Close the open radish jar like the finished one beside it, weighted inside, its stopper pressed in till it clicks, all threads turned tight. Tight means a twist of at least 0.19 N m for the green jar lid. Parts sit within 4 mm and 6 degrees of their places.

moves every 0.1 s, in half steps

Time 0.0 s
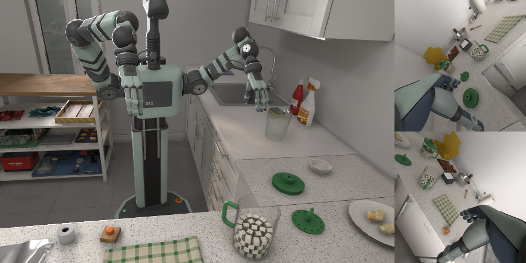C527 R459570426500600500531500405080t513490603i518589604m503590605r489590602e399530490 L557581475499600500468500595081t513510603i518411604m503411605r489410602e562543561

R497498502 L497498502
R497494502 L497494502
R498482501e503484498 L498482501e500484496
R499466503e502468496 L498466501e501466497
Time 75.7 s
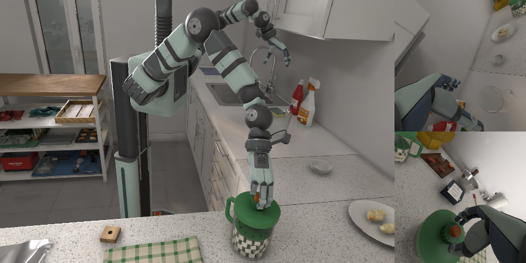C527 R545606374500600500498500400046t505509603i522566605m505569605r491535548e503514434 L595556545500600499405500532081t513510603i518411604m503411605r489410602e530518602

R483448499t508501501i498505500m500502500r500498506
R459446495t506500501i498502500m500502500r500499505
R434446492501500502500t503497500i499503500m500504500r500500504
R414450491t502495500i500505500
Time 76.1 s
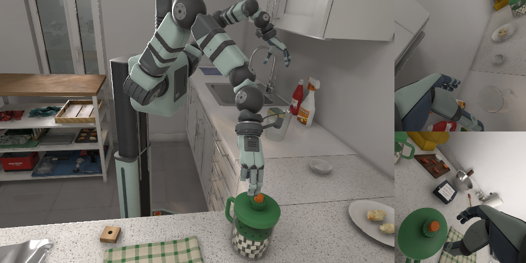C527 R537596374500600500498500400052t511507604i520571605m505573605r492534554e494506437 L595556546500600499405500532081t513510603i518411604m503411605r489410602e530519602

R404458490
R403468488
R413476489501502502500
R432486493
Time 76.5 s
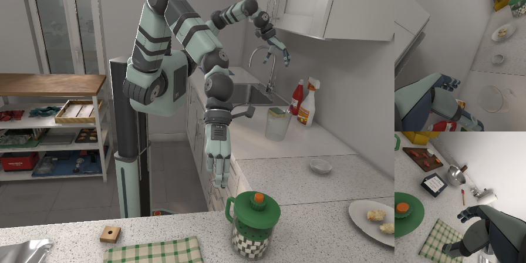C527 R515588371499600501497501400059t512504604i520575605m505576605r491534555e478498438 L595556545500600499405500532081t513510603i518411604m503411605r489410602e530518602

R456494494
R476498496
hold
R496498500
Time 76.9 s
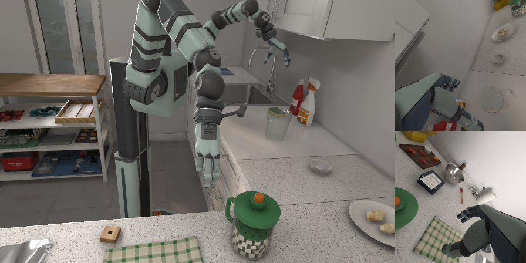C527 R511588371499600501497501400059t512504604i520575605m505576605r491534555e474497438 L595556545500600500405500532081t513510603i518411604m503411605r489410602e530518602

hold
hold
hold
hold
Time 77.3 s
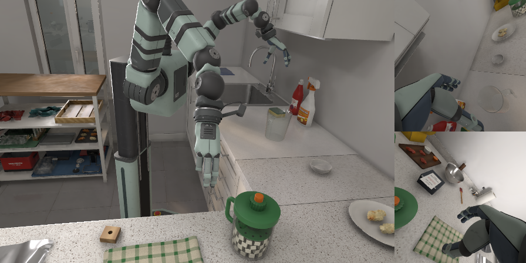C527 R511588371499600501497501400059t512504604i520575605m505576605r491534555e474497438 L595556545500600499405500532081t513510603i518411604m503411605r489410602e530518602

hold
hold
hold
hold
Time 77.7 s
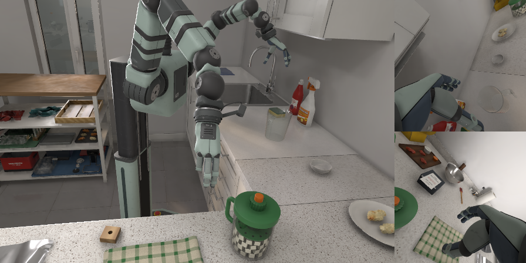C527 R511588371499600501497501400059t512504604i520575605m505576605r491534555e474497438 L595556545500600499405500532081t513510603i518411604m503411605r489410602e530518602

done
